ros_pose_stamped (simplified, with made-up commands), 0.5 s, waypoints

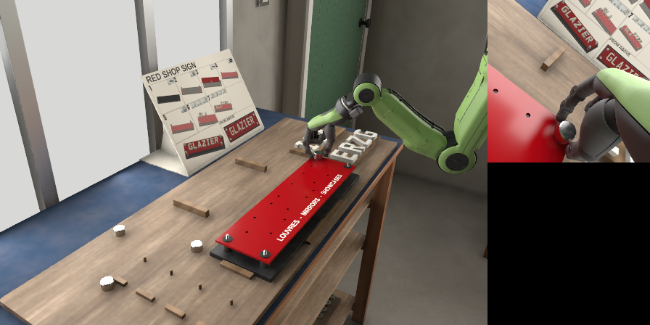R 475 -208 67, 0 0 -100, 98 -22 0, 8, tips 0 31 124, 28 64 125, 7 45 70, -10 41 62. Base. Camera 408 878 579, 22 -86 -45, -97 -25 1
pose: {position: {x: 0.4747, y: -0.2084, z: 0.0673}, orientation: {x: -0.780, y: -0.626, z: 0.001, w: 0.002}}
gripper: {position: 0.0083}
thumb: {thumb_x: 0.0002, thumb_y: 0.0311, thumb_z: 0.1238}
index: {index_x: 0.0283, index_y: 0.0640, index_z: 0.1246}
middle: {middle_x: 0.0069, middle_y: 0.0449, middle_z: 0.0696}
ring: {ring_x: -0.0100, ring_y: 0.0411, ring_z: 0.0623}
base: {forward: 0.0000, left: 0.0000, turn_left: 0.000}

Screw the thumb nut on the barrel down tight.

pose: {position: {x: 0.4748, y: -0.2084, z: 0.0674}, orientation: {x: -0.780, y: -0.626, z: 0.001, w: 0.001}}
gripper: {position: 0.0000}
thumb: {thumb_x: 0.0120, thumb_y: 0.0442, thumb_z: 0.1229}
index: {index_x: 0.0233, index_y: 0.0506, index_z: 0.1215}
middle: {middle_x: 0.0069, middle_y: 0.0448, middle_z: 0.0688}
ring: {ring_x: -0.0100, ring_y: 0.0410, ring_z: 0.0624}
